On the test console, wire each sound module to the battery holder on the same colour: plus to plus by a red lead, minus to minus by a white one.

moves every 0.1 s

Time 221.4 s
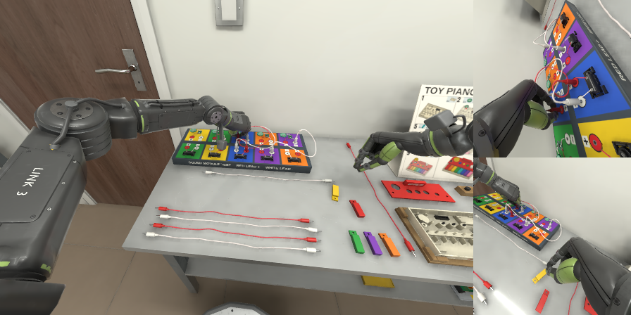C542 R582585330463593496488500599000t515542624i517554626m507544568r490542560l478540554e633559241 L504607394490583555402501481000t513462623i516443625m507455563r490457556l478458550e431545314 E506542

L495504500499514501500
Rt500504499 L494504500499516501500
L494505500500517501500
Ri500496499 L495505500500516501500
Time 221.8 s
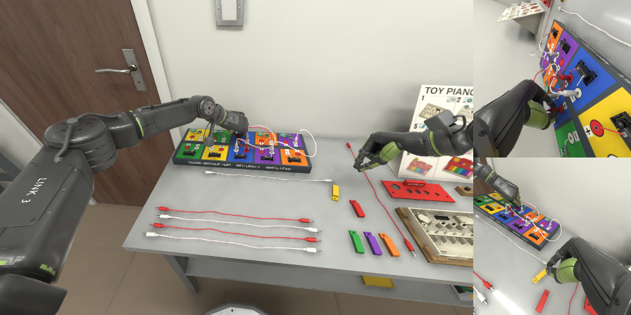C542 R582585330463593496488500599000t514543624i517554626m507544568r490542560l478540554e633559241 L504607394503583555400501504000t513462623i516442626m507455563r490457556l478458550e428555314 E506542

Rt501503499 L495505500500510501500
hold
hold
L496505500499501501500
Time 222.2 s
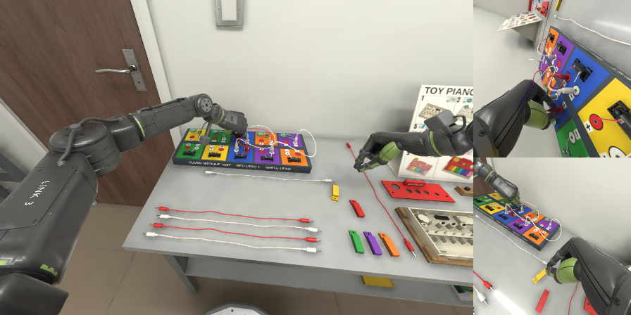C542 R582585330463593496488500599000t515542624i516554626m507544568r490542560l478540554e633559241 L504607394506583555401500510000t513462623i516442626m507455563r490457556l478458550e429557314 E506542

Ri501497499 L495507501500507501500t506470485i507532483
L494510502500513501500t506469485i507533482
L493512502500516501500
L492513501500516501500
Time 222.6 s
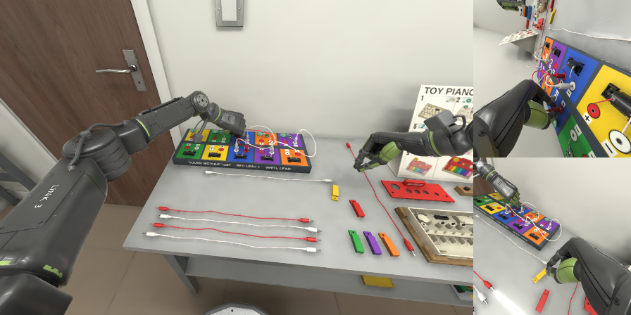C542 R582585330463593496488500599000t515543624i517554626m507544568r490542560l478540554e633559241 L503608394517583554404501528000t513461623i516442626m507455563r490457556l478458550e432562315 E506542

L493513501499511502500
hold
hold
hold
L496506501t506470486i507533483
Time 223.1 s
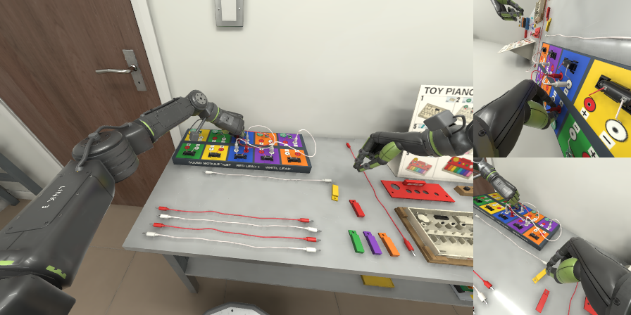C542 R582585330463593496488500599000t515543624i517554626m507544568r490542560l478540554e633559241 L503609394520583552406501535000t513461623i516442626m507455563r490457556l478458550e435563316 E506542

L497504500t504480491i504523489m500500502r500501502l501501502
L498501499500500501500t503498498i501506497m499501507r500502506l501502505e498496499
L498496496t502509501i499494500r500501506l501503506
L496485490t501510501i498493500r500501504l500501506
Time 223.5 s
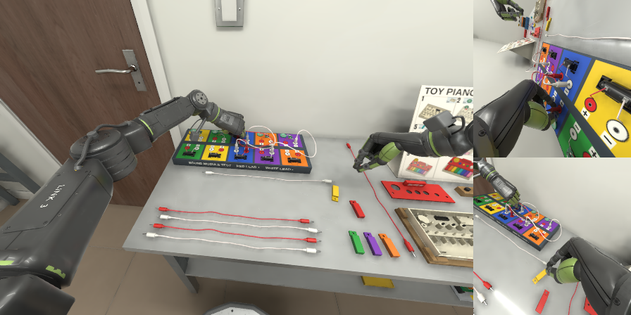C542 R582585330463593496488500599000t515543624i517554626m507544568r490542560l478540554e633559240 L503609393519583552406500534000t515464623i516440625m506456569r490459561l479461555e434562315 E506542

L494472484t501510501i499494500m500500502r500500502
L493462481t500504501i499497500m500500502r500500502l500500502
L494461481m500500502r500500502l501500501e480478495
Re500500500 L496474488t500499500m500500502r500500502e489482496
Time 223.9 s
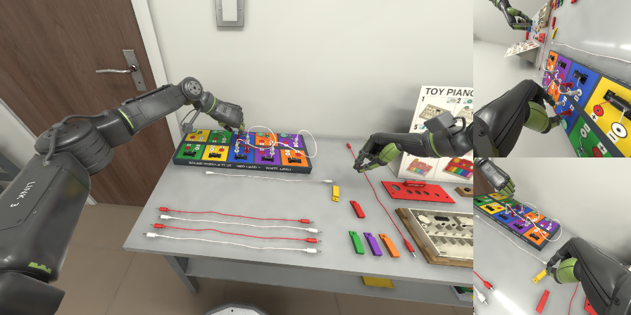C542 R582586330463593496488500599000t515543624i517554626m507544568r490542560l478540554e633559240 L501595386519583552406499534012t515472625i515435625m506456572r490459564l478461559e424555313 E506542

Li500501500m500500502e497492498
L499500499m500500502r500501501
Lr500501501
hold
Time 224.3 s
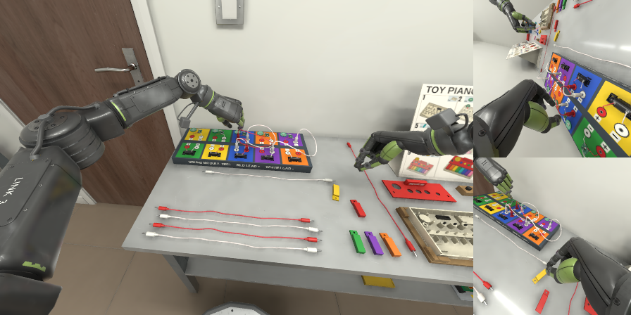C542 R582584330463593496488500599000t515543624i517554626m507544568r490542560l478540554e633558240 L501592386519583552406499534011t515471624i515435625m506457574r490460565l479461559e423551312 E506542

hold
R491498500500501500500 L495497490494490496500
R482497501500503500500 L492494480488480492500
R477495501500503500500 L490492476486475491500
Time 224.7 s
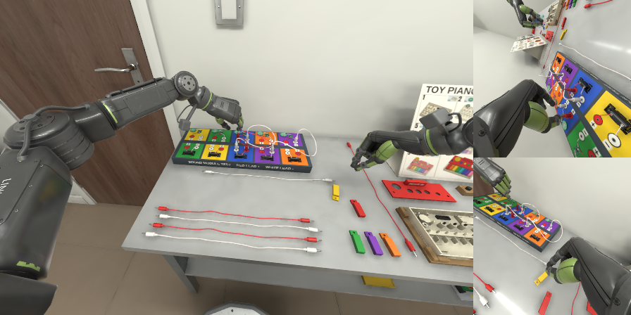C542 R578584330462593496490500600000t515543624i517554626m507544568r490542560l478540554e633558242 L499591382516587547402507520011t515471624i515435625m506457574r490460566l479461559e417550310 E506542

R477496501500503500500i500497499 L490492476486475491500
R479496502500504500500 L491492477485475490500
R479496502500504500500 L491492477485475490500
R479496501501503500500 L490492477485476491500
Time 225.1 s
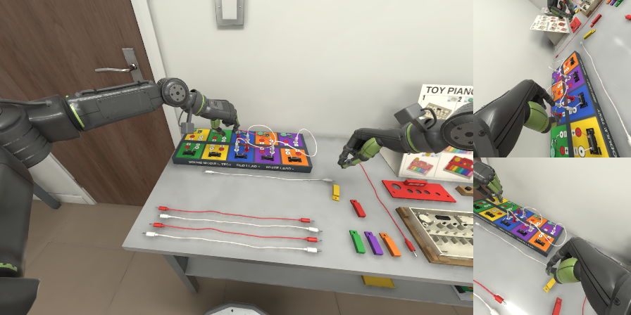C542 R570583332462593498496500600000t515543624i517554626m507544568r490542560l478540554e632558247 L495588372513593534404520481011t515471624i515435625m506457574r490460566l479461559e407542304 E506542

R478497501501503499500 L490492477485476491500e484473483
R478496501500503499500 L490493477485475491500e487472483
R479496501500503500500t500503499 L490493477486475491500
R479497501500503500500 L490493477485475490500
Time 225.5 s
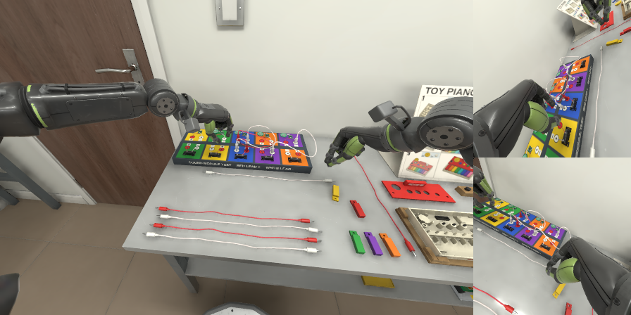C542 R561582332463593500500500600000t515543624i517554626m507544568r490542560l478540554e630558253 L491586362515597519421524444011t515471624i515435625m506457574r490460566l479461559e401532297 E506542

R479496502500504500500i501498499 L490492476485475490500
R479496502500504500500 L489493476485475491500
R479497501500503500500 L490493477485475491500
R478496501500503500500i500497499 L490494477485475491500
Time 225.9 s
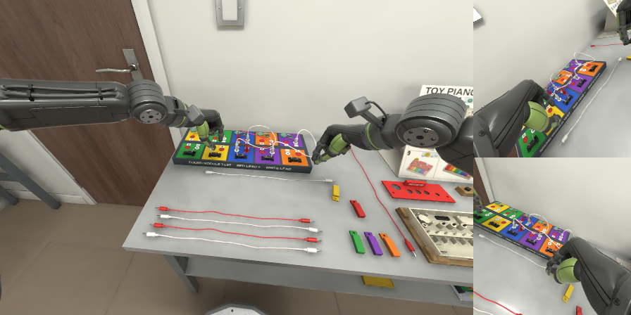C542 R552581333463593502505500600000t515543624i517555626m507544568r490542560l478540554e627558261 L487583352524597506450518415011t515471624i515435625m506457574r490460566l479461559e396527290 E506542

R479496501500503500500 L489494477485475491500
R479496501501503500500 L489493476485476491500
R480497501501503500500 L490494478486478492500
R488498500500502500500 L494496486491486495500
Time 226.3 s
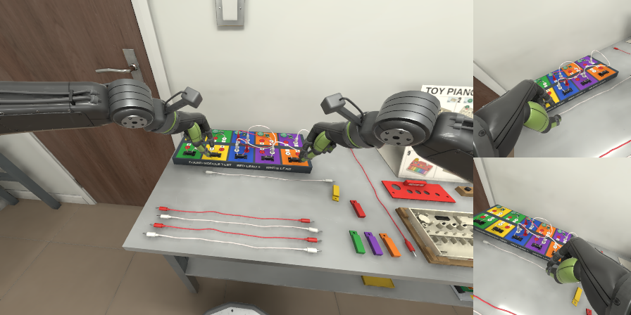C542 R543580334463593504510500600000t515543624i517555626m507544568r490542560l478540554e622558269 L482580342536593497485503401011t515471624i515435625m506457574r490460566l479461559e391527285 E506542

R496498500
L501499498500499500500
R500499499
hold
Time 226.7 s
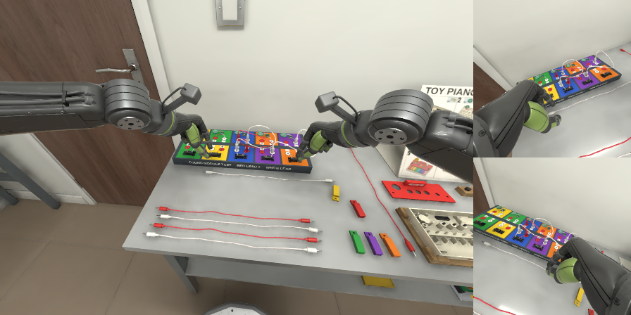C542 R542580334463593504510500599000t515543624i517555626m507544568r490542560l478540554e621557270 L482580341538593497490500401011t515471624i515435625m506457574r490460566l479461559e391526285 E506542

hold
hold
R501499499
R501500498 L501499499
hold
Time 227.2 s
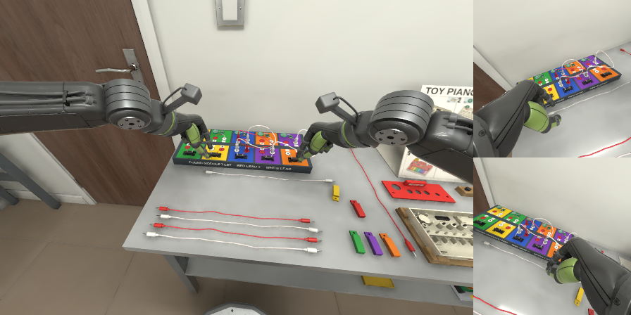C542 R542580334463593504510500599000t515543624i517555626m507544568r490542560l478540554e622558269 L482580341538593496490500401011t515471624i515435625m506457574r490460566l479461559e391526285 E506542

R500499499
hold
hold
B500504500
B499514500
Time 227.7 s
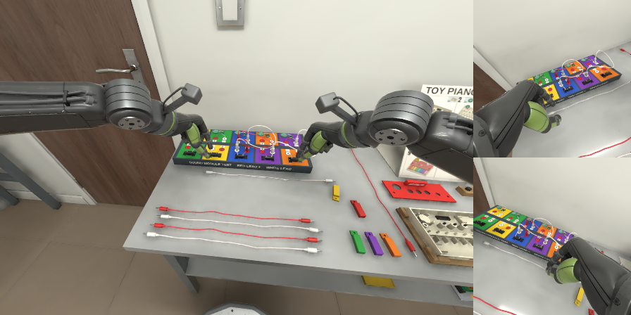C542 R542580334462593504510500599000t515543624i517555626m507544568r490542560l478540554e621558270 L482580341537593496490500401011t515471624i515435625m506457574r490460566l479461559e391526285 E506542

B498529500
B497543501
B497552501
B497556501
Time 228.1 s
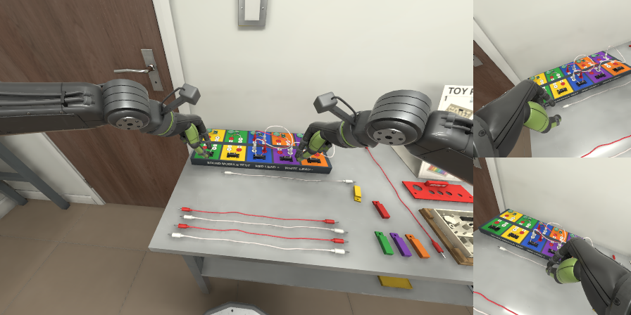C542 R542580334463593504510500599000t515543624i517555626m507544568r490542560l478540554e624557270 L482580341538593496490500401011t515471624i515435625m506457574r490460566l479461559e394527284 E506542

B497555501
B497549501
B498538501
B498525500
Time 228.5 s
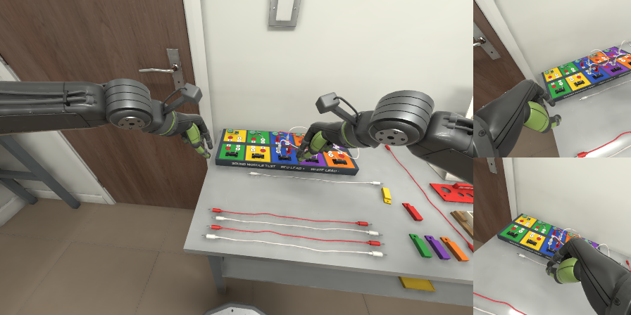C542 R543580334463593504510500599000t515543624i517555626m507544568r490542560l478540554e625558269 L483580341538592496490500401011t515471624i515435625m506457574r490460566l479461559e394526285 E506542

hold
hold
hold
L500499499
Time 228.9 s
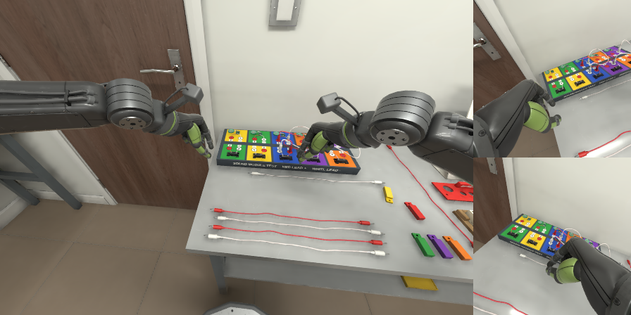C542 R543580334462593504510500599000t515543624i517555626m507544568r490542560l478540554e621558269 L482580341537593496489500401011t515471624i515435625m506457574r490460566l479461559e391526285 E506542

hold
hold
hold
hold
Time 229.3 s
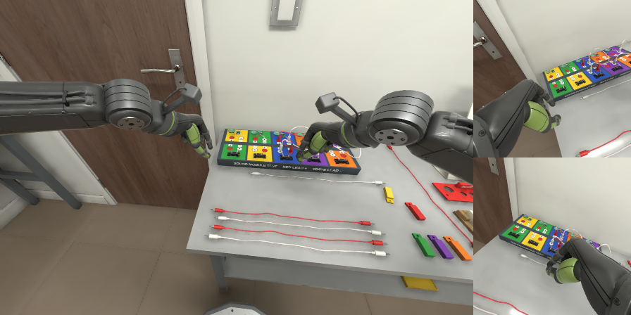C542 R542580334463593504510500599000t515543624i517555626m507544568r490542560l478540554e622558270 L482580341538593496490500401011t515471624i515435625m506457574r490460566l479461559e391526285 E506542

R497500498 L500500497500501500500t500499500i500501500
R480507491500500504500t500501499i500498499m500500501r500500501l501500501 L499509489500505500500t500495500i501505500
R461514484500501507500t500494500i499504500m500500504r500500502l500500502 L498518479500509499500
R451517481501501508500t501487500i499510500m499500506l500500503 L497522474500511499500t500495500i500505500
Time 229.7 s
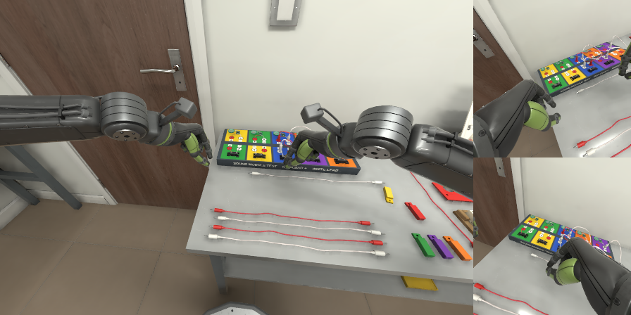C542 R531584330457590504511501599000t514540623i516556625m507544570r490542562l478540556e619560273 L482585335538592493481500402004t515467624i516440626m506457574r490460566l479461559e388529284 E506542

R449517480501501508500t501486500i499510500r500500502l500500502 L496522474500512499500t500496500i500505500
R451518480500501508500t500491500i499507500r500500502l500500502 L497522474500512499500t500496500i500505500
R451518480500501509500m500500501r500500502e474516524 L498522475500512499500t500496500i501506500
R451518480500501509500t500499501r500500502 L499523476499511499500t500495500i501506500
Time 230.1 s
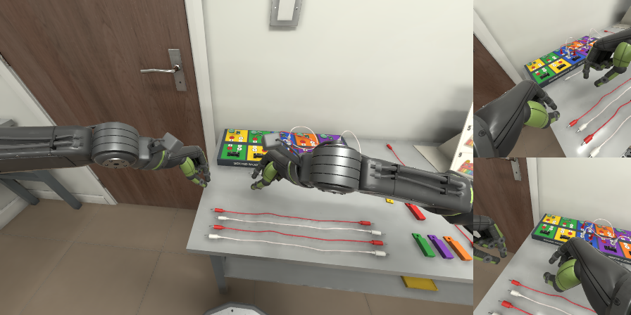C542 R510592322446584505512502599011t515528624i515565625m506544574r490542564l478540558e609567283 L481595324537592486464500407000t516462625i516446626m506457574r490460566l479461559e383537280 E506542

R452518480500501509500t500500501l500499501 L498524478499510499500t500495500e494511494
R454521481501501508500r500499501 L498524482500508499500t499495500
R458525483501500507500t500501500l501499501 L499524487500506500500t500495498i501506498m500500499r500500499
R472531488500500505500r500499501 L500525493t500495498i501507498m500500497r500500498l500500498e498518503
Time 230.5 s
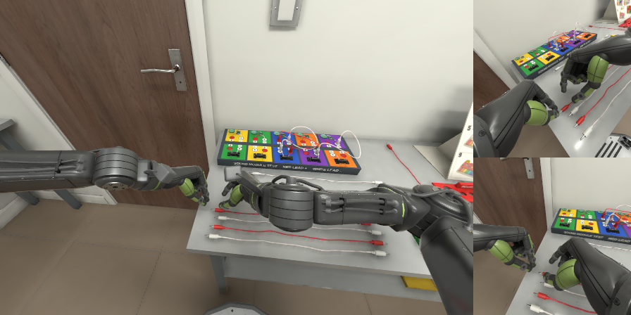C542 R491601315437577505513503599011t515529624i515565626m506544574r490541566l479539560e594578291 L480606317536592481454500411000t515459625i517448626m506456573r490460565l479461559e381542278 E506542

R488533494 L501523498r500500497
R497522498 L501514500m500500497r500500497l500500497
R500507499 Lm500500497r500499498
R501500499 Lr500499498l500499498
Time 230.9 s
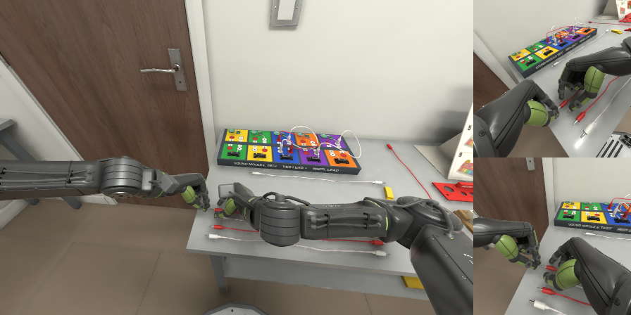C542 R489609314436577506513504599010t515529624i515565626m506544574r490540566l479539560e592586290 L480611317536591481454500411000t515460625i517449626m506456569r490459562l479461556e381546279 E506542

hold
Li501504498
hold
R502499500 Lt500496498i500503499
L502498500t500497499i500499500m500500502r500500502l501501502
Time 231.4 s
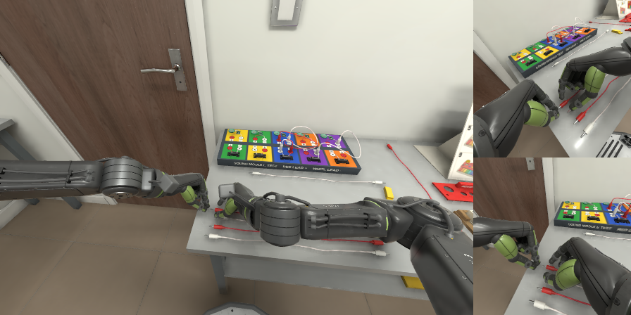C542 R489609314436577506513504599010t515529624i515565626m506544574r490540566l479539560e592586290 L480611317536591481454500411000t515461625i517451625m506456569r490459561l478460555e381546279 E506542

Lm500500503r500500503l501501503
L501499500t500495499i500499500m500500503
Lt500496499
Lm500500501r500500501
Lt500497499i500499500m500500501l500500501
Lm500500501
